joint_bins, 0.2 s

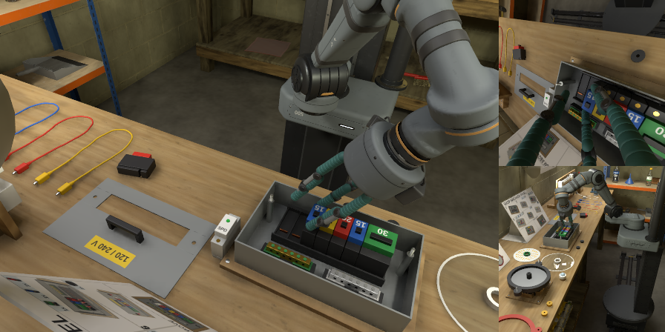R joints -10 -31 28 92 -53 99 -41, 505 124 939, 0 -51 -86, -86 44 -26, 51. Torso joints 660. Camera 933 198 1401, -68 -32 -66, -45 89 3

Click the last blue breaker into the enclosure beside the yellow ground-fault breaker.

127 129 125 127 126 133 124 83 128
